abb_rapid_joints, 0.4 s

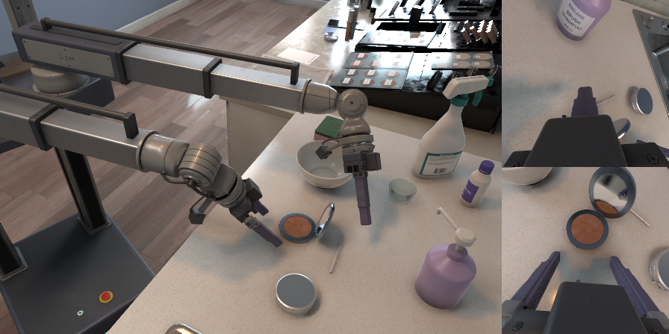R joints -29 159 192 22 -64 -43, 764 314 35, 23 51 -83, 91 -41 0, 80. L joints 28 204 195 40 -69 -18, 897 461 61, 59 -37 -71, 11 -84 53, 0. Torso joints 653. Camera 1172 -93 681, -58 50 -65, 65 76 1
T_ROB_R: MoveAbsJ [-28.7,159.3,192.3,22.4,-63.6,-42.6], vmax, fine, tool0;
T_ROB_R: g_MoveTo 80.0;
T_ROB_L: MoveAbsJ [28.2,204.1,194.9,40.3,-69.5,-18.5], vmax, fine, tool0;
T_ROB_L: g_MoveTo 0.0;
Set_torso [653.3];

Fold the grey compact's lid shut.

T_ROB_R: MoveAbsJ [-30.4,175.6,208.5,18.1,-66.5,-39.4], vmax, fine, tool0;
T_ROB_L: MoveAbsJ [27.4,200.6,191.3,37.5,-69.8,-17.2], vmax, fine, tool0;
T_ROB_L: g_MoveTo 0.5;
